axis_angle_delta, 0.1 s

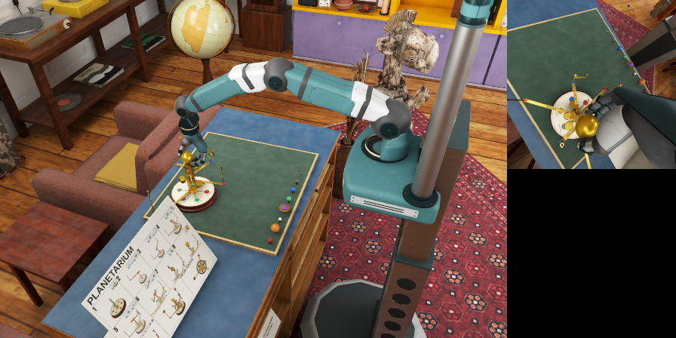R 740 44 219, 58 16 -80, -77 -21 -60, 39, tips 12 18 125, 25 73 125, 5 73 125. Base. Camera 12 1090 1241, 30 -69 -66, -93 -37 -4

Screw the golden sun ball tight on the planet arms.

position: 0.0 0.0 0.1; rotation: 0.00 -0.05 -1.00 0.3; gripper: 5.3; thumb: 0.2 -0.7 -0.1; index: -0.1 0.8 0.0; middle: 0.1 0.8 0.0
base: 0.0 0.0 0.0
